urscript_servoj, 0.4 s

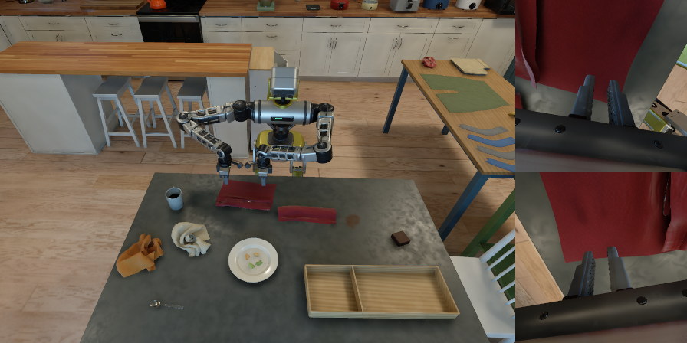R joints 72 78 -90 134 -105 81 -33, 292 -285 60, -1 -2 -100, 100 1 -1, 18. L joints 86 -2 -102 102 85 -80 15, 292 -82 62, -1 2 -100, -100 -1 1, 18. Torso joints 356. Base. Camera 1450 -19 1210, -73 -6 -68, -7 100 -1
servoj([1.2516, 1.3637, -1.5694, 2.3467, -1.8408, 1.4169, -0.5754]) # right
rq_move(213) # right
servoj([1.5058, -0.0331, -1.7787, 1.7776, 1.4751, -1.3993, 0.2613]) # left
rq_move(212) # left
set_torso([0.356])
set_base([0.000, 0.000, 0.0000])

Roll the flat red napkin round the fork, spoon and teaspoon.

servoj([1.2338, 1.3625, -1.5798, 2.3665, -1.8672, 1.4062, -0.5412]) # right
rq_move(133) # right
servoj([1.4987, -0.0296, -1.7897, 1.7939, 1.4543, -1.3895, 0.2739]) # left
rq_move(142) # left
set_base([0.000, 0.000, -0.0003])
